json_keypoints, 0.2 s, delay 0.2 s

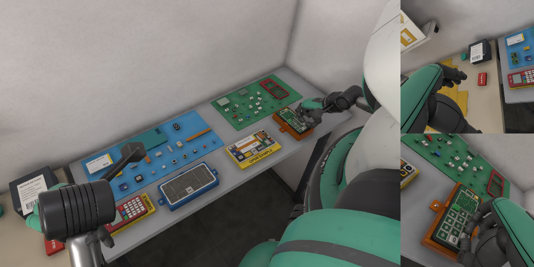R 219 -468 30, -1 1 -100, 90 -43 -1, 2, tips 18 34 106, 19 58 108, 7 45 63, -10 43 56, -22 41 51. L 415 274 340, 0 0 -100, -100 0 0, 96, tips 15 12 123, 21 -106 124, 4 -106 125, -12 -107 122, -28 -104 102. Base. Camera 116 328 812, 39 -53 -75, -83 -56 -3
{"right": {"points": [220.0, -468.8, 150.3, 208.9, -463.4, 30.4, 229.1, -472.9, 30.2], "thumb": [17.6, 33.9, 106.3], "index": [18.6, 57.6, 107.8], "middle": [6.6, 44.7, 62.6], "ring": [-9.6, 42.9, 55.8], "little": [-21.7, 41.4, 51.0]}, "left": {"points": [414.8, 273.8, 460.4, 356.8, 273.7, 340.4, 472.8, 273.8, 340.4], "thumb": [15.1, 12.0, 123.1], "index": [21.1, -105.7, 124.2], "middle": [4.0, -106.2, 125.3], "ring": [-12.5, -106.9, 121.5], "little": [-28.1, -104.4, 102.2]}, "base": [0.0, 0.0, 0.000]}

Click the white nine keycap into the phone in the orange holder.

{"right": {"points": [219.8, -470.8, 154.2, 209.7, -465.9, 34.3, 227.8, -474.4, 34.1], "thumb": [17.6, 38.6, 106.3], "index": [18.6, 53.2, 107.8], "middle": [6.6, 43.7, 74.6], "ring": [-9.7, 39.9, 65.8], "little": [-20.7, 39.4, 60.0]}, "left": {"points": [414.9, 273.7, 460.4, 356.9, 273.6, 340.4, 472.9, 273.7, 340.4]}}
